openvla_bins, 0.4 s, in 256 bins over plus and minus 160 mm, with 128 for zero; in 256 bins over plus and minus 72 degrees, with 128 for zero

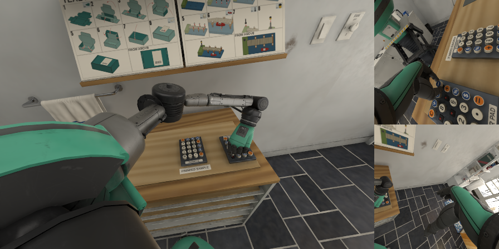R 335 -134 108, 10 75 65, 67 -53 51, 96, tips 15 -12 123, 21 106 124, 4 106 125, -13 107 122, -28 104 102. L 200 118 554, 10 75 66, 63 -56 54, 5, tips 15 -34 124, 15 -62 126, 7 -45 63, -10 -43 56, -22 -42 51. Base. Head 43 34. Camera 1283, -10 -75 -65

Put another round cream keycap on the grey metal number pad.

128 128 128 128 128 128 255 128 128 128 128 128 128 128 128 128 128 128 128 128 128 128 132 136 130 129 132 131 0 128 128 128 128 128 128 128 128 128 128 128 128 128 128 128 128 128 128 128 128
